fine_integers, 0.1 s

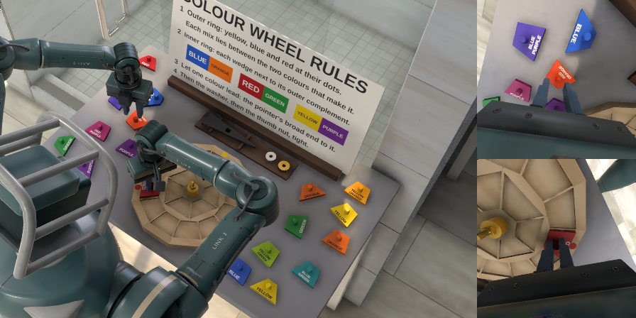R 378 71 41, -4 7 -100, -89 45 7, 12. L 524 252 51, 0 1 -100, 33 -94 -1, 27. Base. Camera -205 -528 1401, 47 29 -83, 56 -83 4
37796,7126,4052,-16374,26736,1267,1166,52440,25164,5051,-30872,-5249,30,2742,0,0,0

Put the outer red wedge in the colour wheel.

37890,7025,3913,-16370,26712,733,752,52441,25156,5052,-30871,-5247,30,2742,-16,-14,0
